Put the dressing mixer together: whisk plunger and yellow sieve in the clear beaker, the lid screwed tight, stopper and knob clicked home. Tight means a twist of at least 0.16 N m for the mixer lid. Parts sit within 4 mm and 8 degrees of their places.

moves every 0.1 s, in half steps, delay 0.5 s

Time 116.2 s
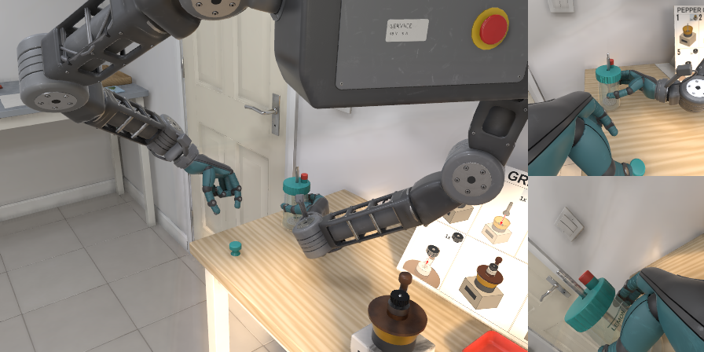C525 R522643521445524580582500557059t515510624i520583625m505584625r488585621e593582438 L478634495531583453424492436027t515483625i515423625m506457574r490460566e420543435

hold
Ri501490499m499494499r500497501
L502502499
L503506496
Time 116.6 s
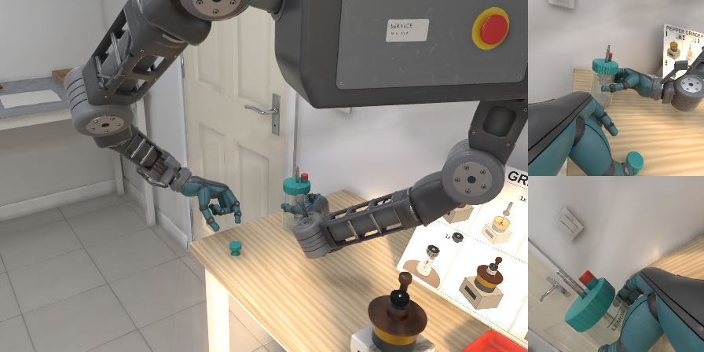C525 R522643521445524580582500557059t515510624i520583625m505584625r488585621e592582438 L478644495541571443419500441027t515483625i515423625m506457574r490460566e432554443

L507512492
L512520485
L516526478
L517530477
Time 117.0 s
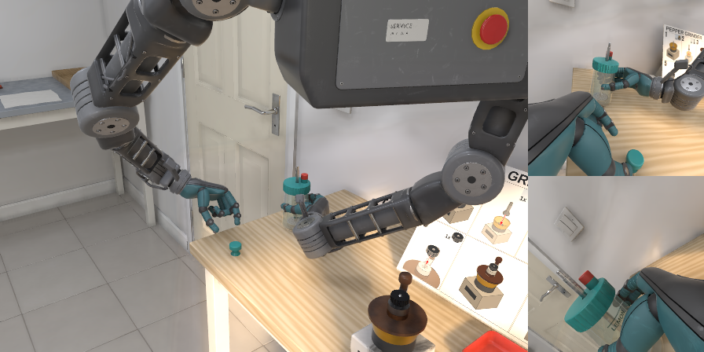C525 R522643521445524580582500557059t515510624i521583625m504584625r488585622e593582438 L477644495542571443419500441027t515483625i515423625m506457574r490460566e433554443

L517528480
L515524481
L510518485
L506512490
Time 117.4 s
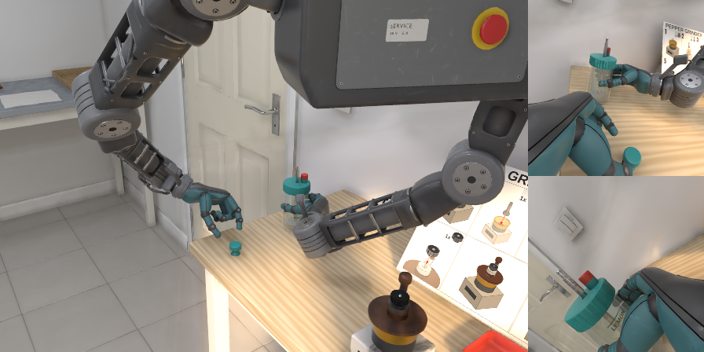C525 R522643521445524580582500557059t515510624i521583625m504584625r488585622e593582438 L479647493542571443419500441027t515483625i515423625m506457574r490460566e434555443

L503508494
L501504497
hold
hold
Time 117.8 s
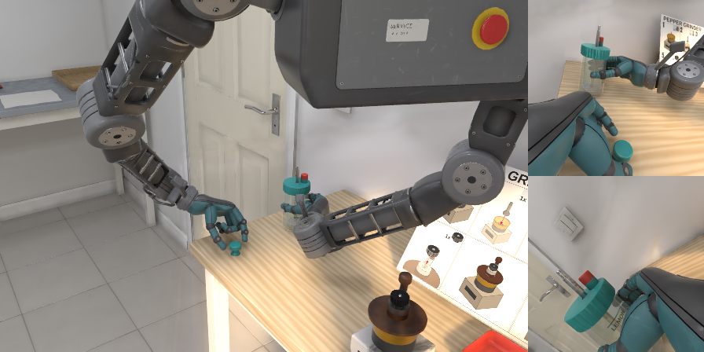C525 R522643521445524580582500557059t515510624i521583625m504584625r488585622e593582438 L482652488542571443419500441027t515483625i515423625m506457574r490460566e436558441

hold
Lt500493500i500505500
hold
Lt500494500i500505500
